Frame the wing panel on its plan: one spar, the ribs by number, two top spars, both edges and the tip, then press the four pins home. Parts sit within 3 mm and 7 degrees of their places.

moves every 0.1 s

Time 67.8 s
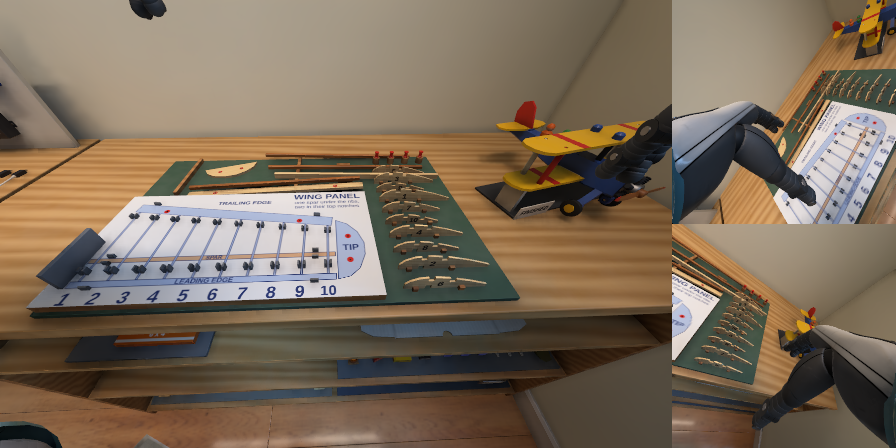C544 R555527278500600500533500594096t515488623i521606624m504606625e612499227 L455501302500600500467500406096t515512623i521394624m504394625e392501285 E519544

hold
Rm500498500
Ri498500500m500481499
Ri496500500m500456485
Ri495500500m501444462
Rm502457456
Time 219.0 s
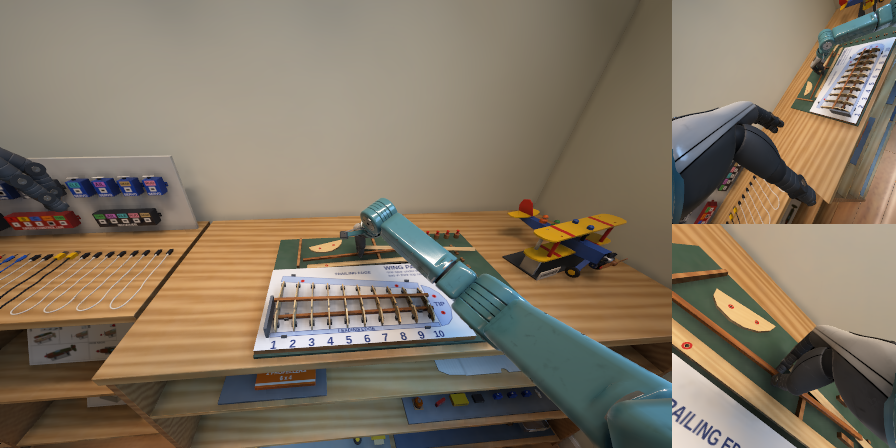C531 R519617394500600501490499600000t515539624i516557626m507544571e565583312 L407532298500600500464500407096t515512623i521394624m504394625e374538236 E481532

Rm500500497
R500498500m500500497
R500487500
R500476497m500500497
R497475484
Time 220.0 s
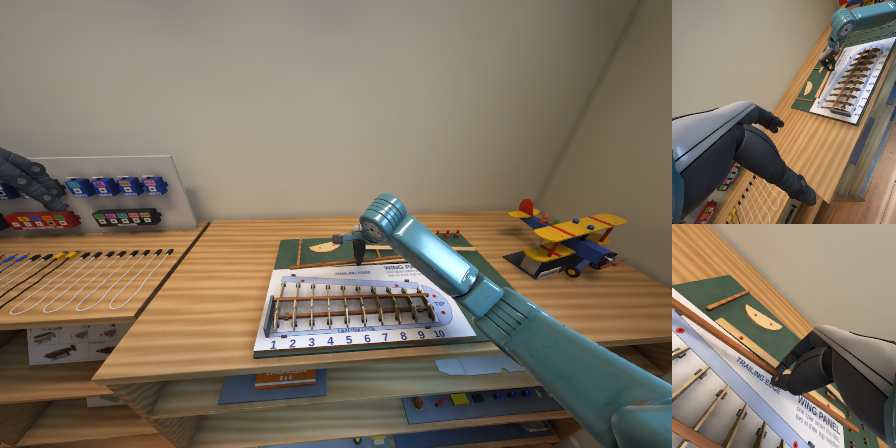C531 R514602365497600501493499600000t515539624i517557626m507544564e573587308 L407532298500600500464500407096t515512623i521394624m504394625e374538236 E481532

R489493437499503501500
R490495439498502501500
R491500448498502501500
R493505460e497508494
R496510477499501500500e502505496
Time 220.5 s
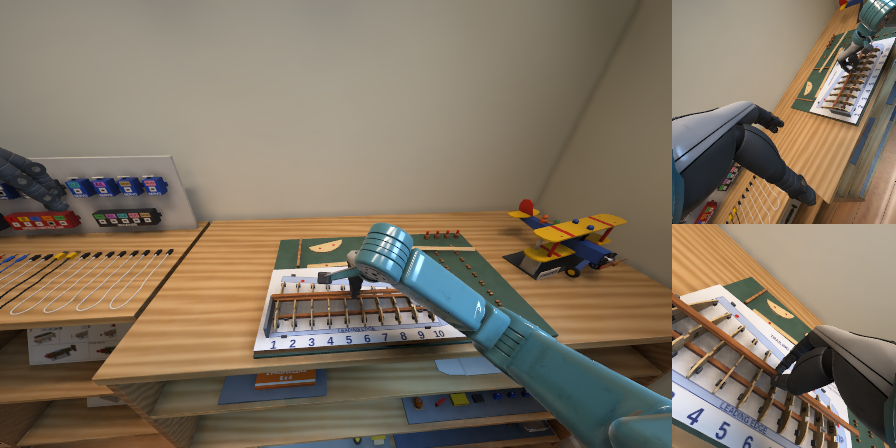C531 R509602338495600501497499600000t516538624i517556626m507545562e573594303 L407532298500600500464500407096t515512623i521394624m504394625e374538236 E481532

R499512492
R499508499
hold
hold
R500500500
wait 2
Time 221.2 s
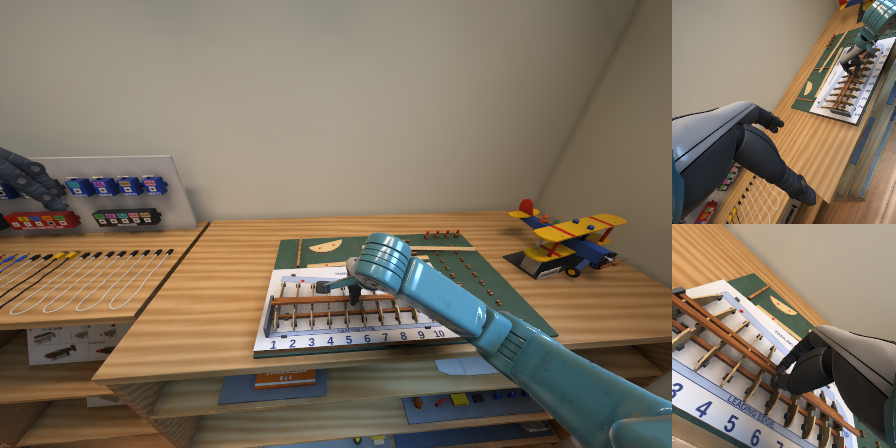C531 R509605337495600500497500600000t516538624i517556626m507545562e574595302 L407532298500600500464500407096t515512623i521394624m504394625e374538236 E481532

hold
R500504499
R499508498500501500500
R499509499
R499507500
R500505500
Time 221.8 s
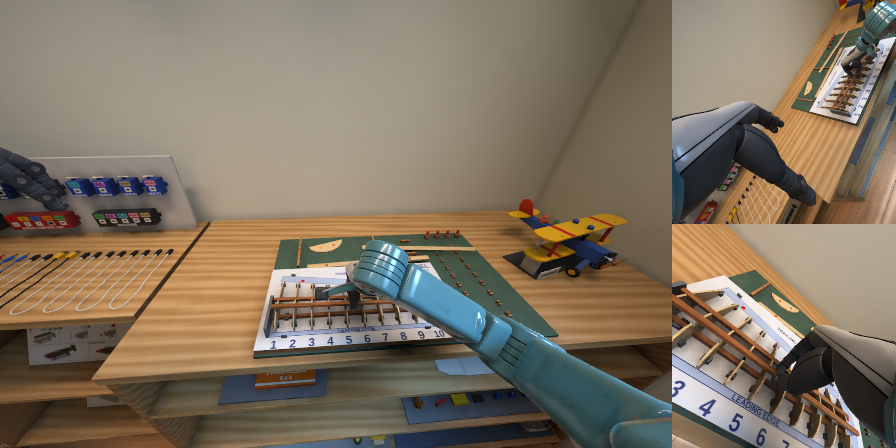C531 R509608337495600500498500600000t516538624i517556626m507545562e574596300 L407532298500600500464500407096t515512623i521394624m504394625e374538236 E481532

R500504500
R500502499
R500502498
R500503498
R500503497
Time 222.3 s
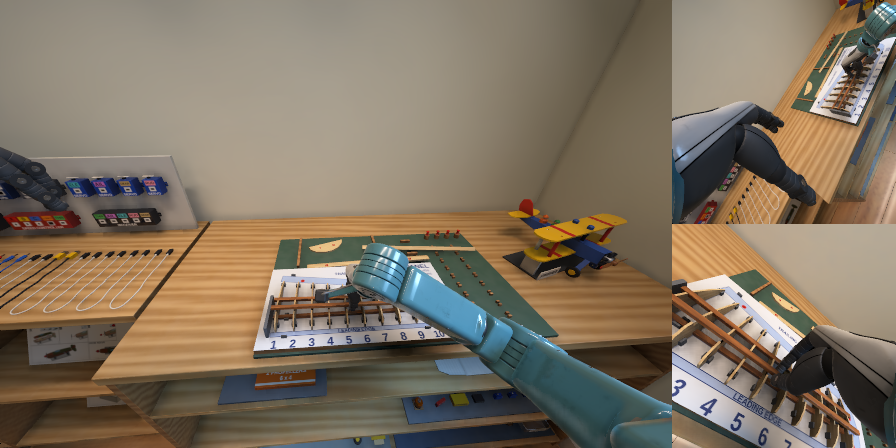C531 R509609337495600500499500600000t516539624i517557626m507545562e574596300 L407532298500600500464500407096t515512623i521394624m504394625e374538236 E481532

R499504498
R499505500
R499503501
R499502501
hold
